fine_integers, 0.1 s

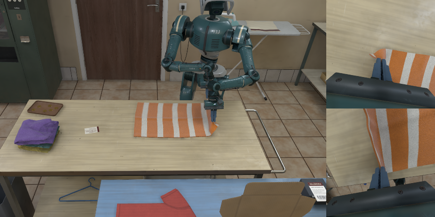R 363 118 955, 7 11 -99, 43 -90 -7, 3. L 594 219 955, 26 18 -95, 43 -90 -6, 2. Base. Camera 2001 453 2050, -75 -30 -59, -39 92 3
36320,11764,95494,-29690,-6647,-1387,252,59439,21853,95502,-29119,-6415,-4471,244,0,0,0

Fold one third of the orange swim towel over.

36344,11705,95485,-29668,-6652,-1379,0,59464,21793,95504,-29100,-6398,-4461,178,1123,-2371,-2
